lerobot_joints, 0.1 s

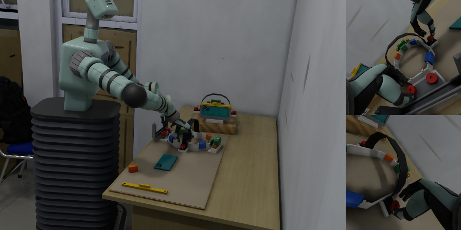R joints 68 55 -81 109 52 -76 107, 512 -157 67, 1 0 -100, 100 2 1, 27, tips 13 19 104, 18 59 105, 3 59 105. L joints 41 23 -52 114 47 -112 96, 436 25 75, 0 0 -100, -99 15 0, 27, tips 13 -19 104, 18 -59 105, 3 -59 105. Torso joints 239. Base. Camera 430 -1714 685, 2 95 -30, 100 0 6
{"right_j1.pos": 67.7, "right_j2.pos": 54.6, "right_j3.pos": -81.1, "right_j4.pos": 109.1, "right_j5.pos": 52.1, "right_j6.pos": -75.8, "right_j7.pos": 106.8, "right_grip.pos": 34, "right_thumb_x.pos": 13.0, "right_thumb_y.pos": 19.2, "right_thumb_z.pos": 104.5, "right_index_x.pos": 17.6, "right_index_y.pos": 59.1, "right_index_z.pos": 105.2, "right_middle_x.pos": 3.4, "right_middle_y.pos": 59.3, "right_middle_z.pos": 105.2, "left_j1.pos": 40.8, "left_j2.pos": 23.2, "left_j3.pos": -51.5, "left_j4.pos": 114.1, "left_j5.pos": 46.6, "left_j6.pos": -112.5, "left_j7.pos": 95.6, "left_grip.pos": 34, "left_thumb_x.pos": 12.7, "left_thumb_y.pos": -19.4, "left_thumb_z.pos": 104.4, "left_index_x.pos": 17.9, "left_index_y.pos": -59.4, "left_index_z.pos": 105.3, "left_middle_x.pos": 3.2, "left_middle_y.pos": -58.7, "left_middle_z.pos": 105.1, "t1.pos": 238.5, "forward.pos": 0.0, "left.pos": 0.0, "turn_left.pos": 0.0}

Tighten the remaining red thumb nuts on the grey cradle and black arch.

{"right_j1.pos": 67.4, "right_j2.pos": 54.3, "right_j3.pos": -81.2, "right_j4.pos": 108.8, "right_j5.pos": 51.7, "right_j6.pos": -75.7, "right_j7.pos": 106.8, "right_grip.pos": 32, "right_thumb_x.pos": 13.0, "right_thumb_y.pos": 19.4, "right_thumb_z.pos": 103.9, "right_index_x.pos": 17.6, "right_index_y.pos": 58.9, "right_index_z.pos": 105.2, "right_middle_x.pos": 3.4, "right_middle_y.pos": 58.3, "right_middle_z.pos": 105.2, "left_j1.pos": 40.7, "left_j2.pos": 23.5, "left_j3.pos": -51.8, "left_j4.pos": 114.2, "left_j5.pos": 46.1, "left_j6.pos": -112.0, "left_j7.pos": 95.6, "left_grip.pos": 32, "left_thumb_x.pos": 12.7, "left_thumb_y.pos": -20.4, "left_thumb_z.pos": 104.4, "left_index_x.pos": 18.0, "left_index_y.pos": -58.4, "left_index_z.pos": 105.3, "left_middle_x.pos": 3.3, "left_middle_y.pos": -58.1, "left_middle_z.pos": 105.1, "t1.pos": 238.5, "forward.pos": 0.0, "left.pos": 0.0, "turn_left.pos": 0.0}
